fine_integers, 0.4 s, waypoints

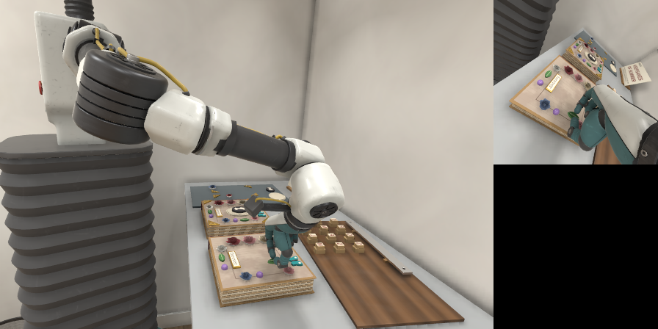R 300 -506 70, 0 0 -100, 30 95 0, 3, tips 18 34 107, 18 58 109, 7 45 62, -10 43 56, -22 42 51. Base. Camera -34 -883 398, 53 82 -23, 84 -54 5
29998,-50567,7008,4775,31029,-2,295,1785,3353,10651,1818,5771,10902,652,4524,6231,-1021,4269,5562,-2208,4187,5061,0,0,0

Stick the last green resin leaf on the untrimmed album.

29855,-50646,6314,4756,31070,-21,14,1796,3853,10362,1921,5163,10579,657,4450,6305,-1038,4291,5542,-2169,4187,5054,7,13,-1
